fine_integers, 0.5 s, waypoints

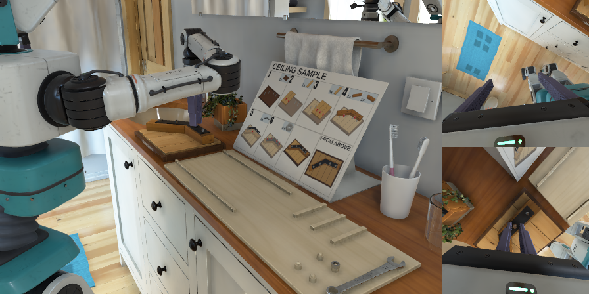R 525 -212 79, -1 0 -100, -100 0 1, 20. L 290 300 223, 0 0 -100, 0 -100 0, 128. Base. Camera -497 -796 439, 84 41 -36, 43 -90 -1
52473,-21210,7933,22155,-22223,-67,1974,29046,29981,22267,31367,66,22,12800,0,0,0

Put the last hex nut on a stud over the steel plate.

40035,-35277,9516,27489,-15252,-50,2374,29024,29984,22277,31368,65,27,12800,1,-1,3
